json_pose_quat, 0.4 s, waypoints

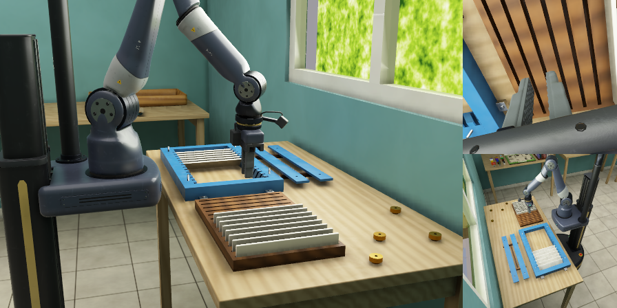R 384 -142 92, 0 11 -99, -1 -99 -11, 18. Base. Camera 5 -1312 448, 27 93 -24, 96 -28 0
{"arm": {"position": [0.384, -0.142, 0.092], "rotation": [0.053, -0.999, 0.006, -0.001], "gripper": 0.018}, "base": [0.000, 0.000, 0.000]}

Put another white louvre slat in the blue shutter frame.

{"arm": {"position": [0.383, -0.223, 0.091], "rotation": [0.001, -1.000, 0.004, -0.001]}}
